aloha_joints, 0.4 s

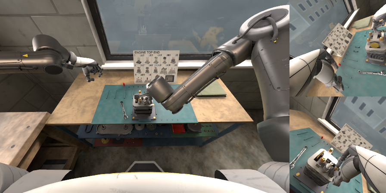R joints 99 43 -112 141 36 -79 128, 495 -28 210, 3 0 -100, 100 8 3, 4, tips 17 35 122, 19 63 123, 7 47 71, -10 44 64. L joints 86 89 -90 129 77 -40 31, 580 286 297, 0 0 -100, -81 58 0, 13, tips 16 -30 123, 18 -72 124, 7 -47 80, -11 -44 71. Torso joints 823. Base. Head 0 50. Camera 132 2 667, 64 0 -77, 0 -100 0
[1.493, 1.560, -1.567, 2.257, 1.346, -0.692, 0.541, 0.13, 0.016, -0.030, 0.123, 0.018, -0.072, 0.124, 0.007, -0.047, 0.080, -0.011, -0.044, 0.071, 1.720, 0.742, -1.948, 2.458, 0.635, -1.372, 2.238, 0.03, 0.017, 0.035, 0.122, 0.019, 0.063, 0.123, 0.007, 0.047, 0.071, -0.010, 0.044, 0.064, 0.823, 0.000, 0.000, 0.000, -0.002, 0.873]

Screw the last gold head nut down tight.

[1.491, 1.561, -1.568, 2.255, 1.347, -0.689, 0.537, 0.12, 0.016, -0.030, 0.123, 0.018, -0.072, 0.124, 0.007, -0.047, 0.080, -0.011, -0.044, 0.071, 1.706, 0.909, -2.030, 2.409, 0.405, -0.885, 1.771, 0.00, 0.018, 0.044, 0.119, 0.020, 0.056, 0.120, 0.007, 0.047, 0.074, -0.010, 0.044, 0.066, 0.824, 0.000, 0.000, 0.000, -0.001, 0.873]
